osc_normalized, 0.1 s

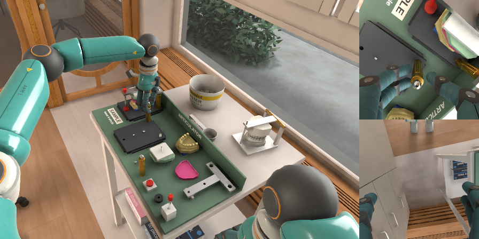R 436 -55 1081, 0 0 -100, 0 100 0, 126, tips 0 -75 146, 12 74 147, -12 74 147. L 483 584 958, 0 0 -100, 75 66 0, 21, tips 0 20 145, 12 -19 146, -12 -19 146. Camera 238 -143 1553, 35 68 -65, 91 -40 7

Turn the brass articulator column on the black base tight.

[0.000, 0.000, 0.000, 0.000, 0.000, 0.000, -1.00, 0.000, 0.000, 0.000, 0.000, 0.000, 0.000, 0.000, 0.000, 0.000, -0.005, 0.001, -0.004, -0.001, 0.002, 0.352, 0.66, 0.000, 0.000, 0.000, 0.000, 0.000, 0.000, 0.000, 0.000, 0.000]
